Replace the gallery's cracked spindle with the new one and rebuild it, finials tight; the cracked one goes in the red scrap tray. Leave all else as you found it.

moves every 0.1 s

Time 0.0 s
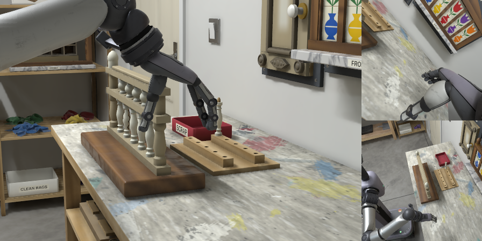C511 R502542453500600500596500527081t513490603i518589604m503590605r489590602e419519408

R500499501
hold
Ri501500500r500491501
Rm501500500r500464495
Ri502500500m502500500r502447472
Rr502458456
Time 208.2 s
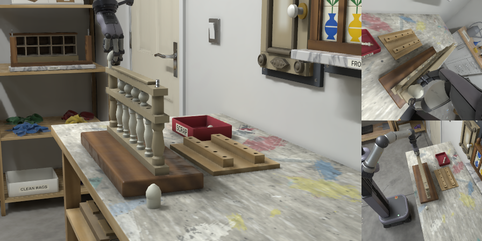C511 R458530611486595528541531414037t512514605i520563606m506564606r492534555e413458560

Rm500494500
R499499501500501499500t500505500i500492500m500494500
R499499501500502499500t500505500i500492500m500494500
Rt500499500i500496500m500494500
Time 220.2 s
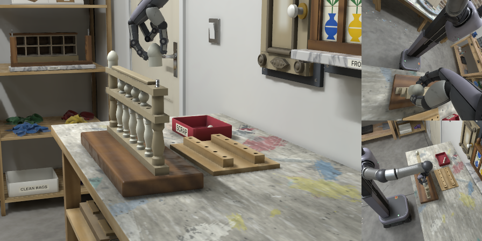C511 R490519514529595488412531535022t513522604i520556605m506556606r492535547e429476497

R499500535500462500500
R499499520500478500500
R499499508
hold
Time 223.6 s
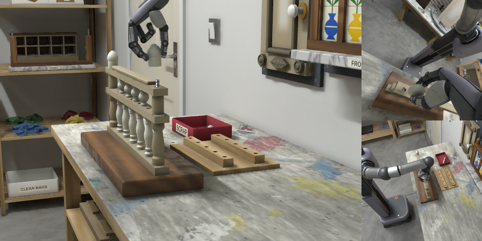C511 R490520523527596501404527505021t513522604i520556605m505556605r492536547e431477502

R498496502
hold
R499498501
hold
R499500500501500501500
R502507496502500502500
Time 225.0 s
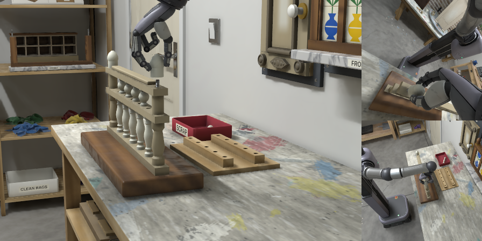C511 R491526520521598506402521506021t513522604i520556605m505556605r492536547e434481504

R499503500
R499504500
R499504501
R499504501
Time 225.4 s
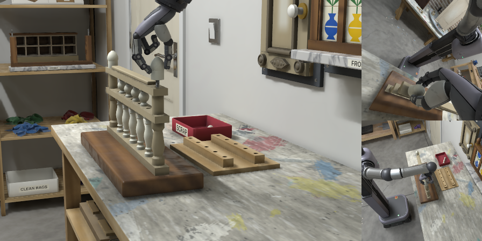C511 R491527520521598506402521506021t513522604i520556605m505556605r492536547e434481503

R498503501
R498502501
hold
hold
hold
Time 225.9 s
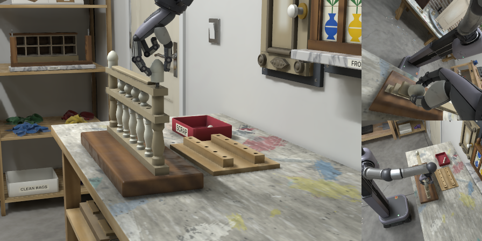C511 R491528520521598506402521506021t513522604i520556605m505556605r492536547e434481503

R498501501496501495500t500515496i499493498m500492497
R497504501492501490500
R496505501492502490500t500517496i499492498m500490497
R496505501495503493500
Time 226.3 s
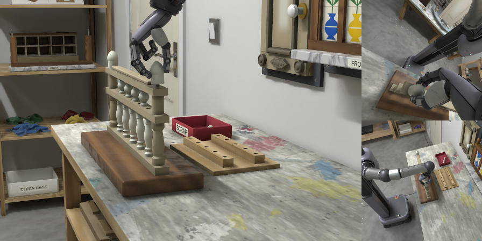C511 R491529520529596500405529506021t512522604i520555605m505555605r492536547e432479500

R498504501498507497500
R499502501499512499500
R499501502500523500500
R499500502500534500500e499504494
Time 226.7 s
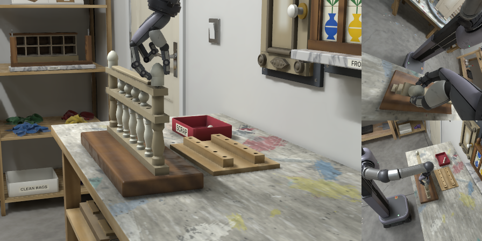C511 R491530520530595494407531520021t511520605i520553605m505554605r492536547e431479498

R500500503500551500500
R501500503500564500500t503519494i499496498m500492497
R502500503499574500500
R502500503500578500500
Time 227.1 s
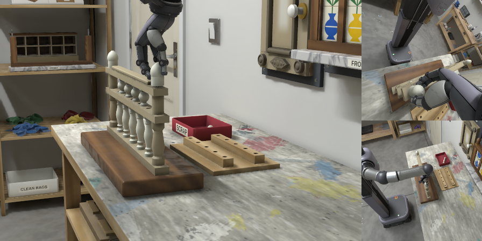C511 R491530521519595476440531574021t512521605i519554604m505555605r492536547e429479495

R503500502500580500500e483496476
R503500501500581500500
R503500500500581500500
R502500499500581500500
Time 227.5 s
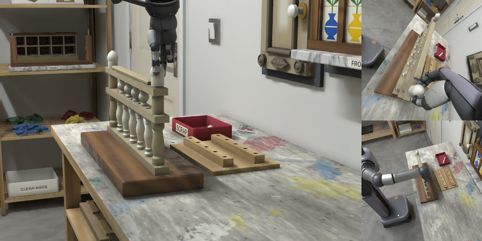C511 R491530521494595469518531593022t512521605i520555604m505556605r492536547e424477488

R502500499500580500500
R501500498500580500500e481478496
R500499497500580500500
R500499497500581500500
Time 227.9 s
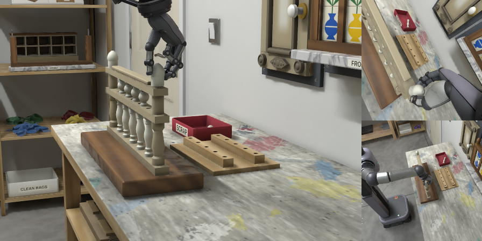C511 R492530521473595485583531546022t512521605i520555604m505556605r492536547e418471486

R499499496499581500500e491463526
R498499496499581500500e495464536
R497499496499581500500e499467543
R496499496499581500500e503472548
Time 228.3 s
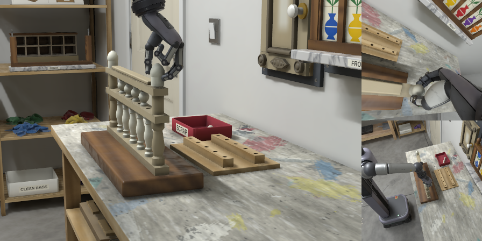C511 R492530521470595509592531476022t512521605i520555604m505556605r492536547e415460495

R495499497499581500500e507479550
R494499497499581500500e510487549
R494499498499581501500e513495546
R494499499499580501500e515502541
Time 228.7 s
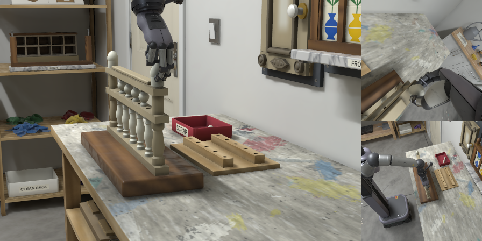C511 R492530520490595530530531410022t513521605i520555604m506556605r492536547e418454511

R493499500500580501500e517507536
R493498501500576500500e516510529
R494498502500556500500t501513497i499496500m499493498e512509519
Rt501515496i499495499m499492497e507506509
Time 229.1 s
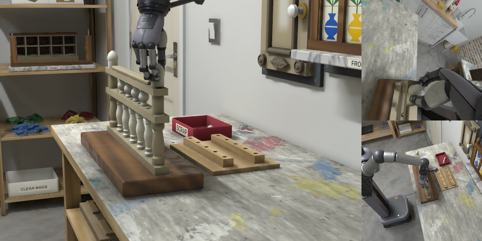C511 R491530520511595529464531412022t514521605i520555605m506555605r492536547e422457521

R497498501500513500500t501517495i499494499
Rt501519494i499493498m500491497
Rt500519494
hold
Rt500514497i499495499m500493498
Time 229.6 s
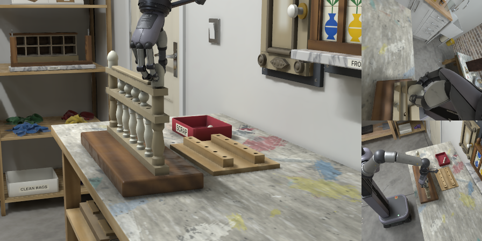C511 R491530520514595527454531417021t514521605i519555605m505555605r492536547e423457522

R498498501500498500500t500505499i500498500m500498499
R498497501500494499500t500499500i500501500m500501500
R498497501500484499500t500498500i500502500m500503500
R499497501500472499500t500497500i500504500m500504500
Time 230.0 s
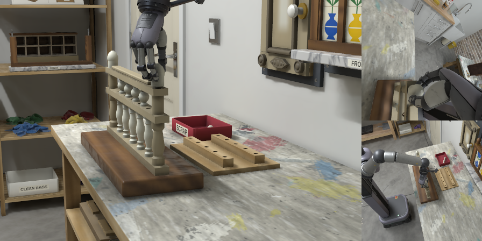C511 R491530520512595528461531413026t514518605i520557605m505557605r492536547e423457522

R501498500500453500500t500496500i500504500m500504500
R502499500500437500500t499496499i500506500m500506500r500499504e487492474
R503499501500426500500
R503499502500421500500t499499500r500499504
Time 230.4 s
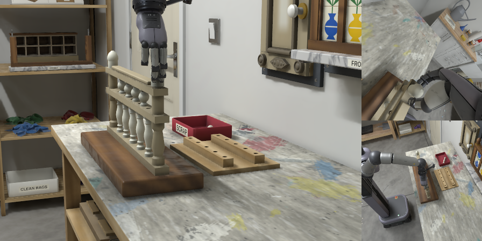C511 R491530520492595530523531408036t514514604i520563605m505563605r492535551e419454515

R502499503500419500500r500499504e486504454
R501499504500418500500r500499504
R501499504500418499500r500499503
R501498504500418499500e495528449
